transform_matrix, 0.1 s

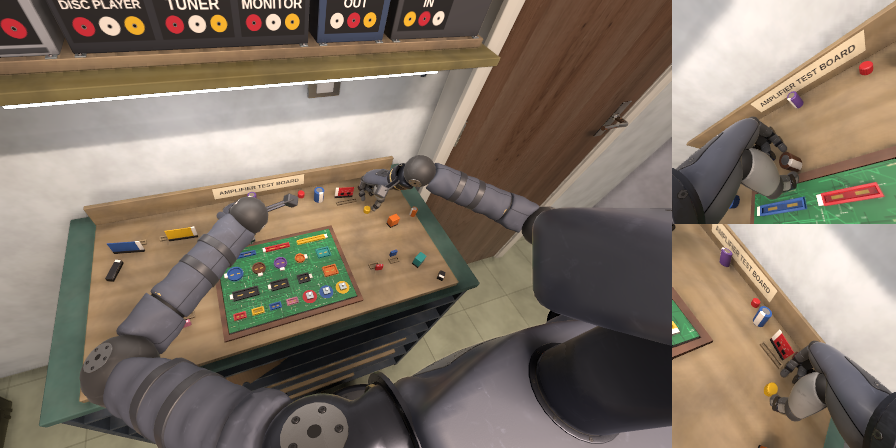R 609 -123 55, 0 0 -100, 94 34 0, 17, tips 15 24 125, 15 69 126, 6 44 74, -10 40 66, -21 39 60. L 597 231 48, 0 0 -100, -98 -21 0, 21, tips 15 -22 124, 15 -72 125, 6 -43 75, -10 -40 67, -21 -39 59. Camera 78 252 739, 55 -29 -78, -34 -93 11
right matrix: -0.344 0.939 0.001 0.609 0.939 0.344 0.000 -0.123 0.000 0.001 -1.000 0.055; gripper: 0.017; thumb: 0.015 0.024 0.125; index: 0.015 0.069 0.126; middle: 0.006 0.044 0.074; ring: -0.010 0.040 0.066; little: -0.021 0.039 0.060
left matrix: 0.210 -0.978 0.003 0.597 -0.978 -0.210 -0.001 0.231 0.001 -0.003 -1.000 0.048; gripper: 0.021; thumb: 0.015 -0.022 0.124; index: 0.015 -0.072 0.125; middle: 0.006 -0.043 0.075; ring: -0.010 -0.040 0.067; little: -0.021 -0.039 0.059

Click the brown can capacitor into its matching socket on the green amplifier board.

right matrix: -0.343 0.939 0.001 0.609 0.939 0.343 0.000 -0.123 0.000 0.001 -1.000 0.055
left matrix: 0.209 -0.978 0.004 0.597 -0.978 -0.209 -0.001 0.231 0.002 -0.003 -1.000 0.048; gripper: 0.015; thumb: 0.014 -0.026 0.124; index: 0.015 -0.068 0.125; middle: 0.006 -0.044 0.074; ring: -0.010 -0.041 0.066
